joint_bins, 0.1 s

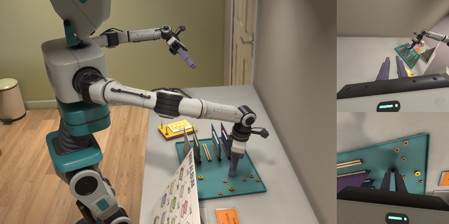R joints 93 58 -121 58 -67 75 -147, 478 -506 839, -12 10 -99, -62 -78 0, 14. L joints 81 34 -78 54 -41 67 -32, 636 94 1050, 12 -88 -46, -67 -41 61, 22. Torso joints 380. Base. Camera -197 -1456 1761, 35 80 -49, 90 -43 -6

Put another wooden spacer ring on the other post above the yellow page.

130 129 128 129 127 130 129 0 128 128 128 128 128 128 128 45 128 128 128 128
